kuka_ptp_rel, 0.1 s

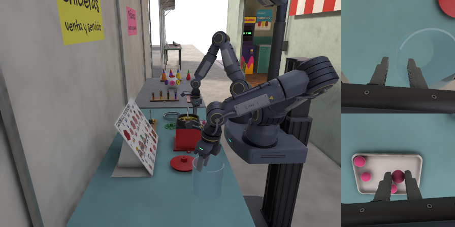R joints 32 20 -1 123 -35 29 -9, 315 -380 77, 0 0 -100, 8 -100 0, 22. L joints -87 -32 -103 114 -50 54 -29, 369 390 154, 17 -13 -98, -58 -81 1, 33. Torso joints 502. Base. Camera 484 1148 641, 0 -94 -34, -100 1 -2

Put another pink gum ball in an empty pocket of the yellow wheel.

R: PTP_REL {A1 -2.82, A2 -2.70, A3 1.42, A4 0.96, A5 0.77, A6 3.00, A7 1.88}
R: GRIP(18.1)
